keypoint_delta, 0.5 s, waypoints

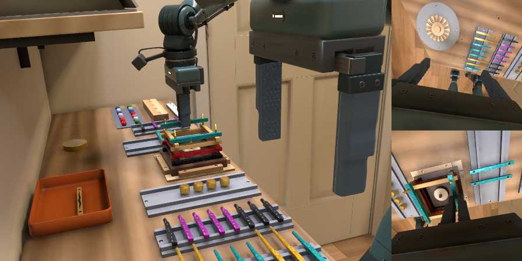R -38 243 796, 0 100 0, -30 0 95, 7. L 82 120 298, 0 100 0, -28 0 96, 110. Base. Camera 322, -2 32 95, 100 6 0

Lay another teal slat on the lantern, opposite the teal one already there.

R500509500498499506502499494 B500500500
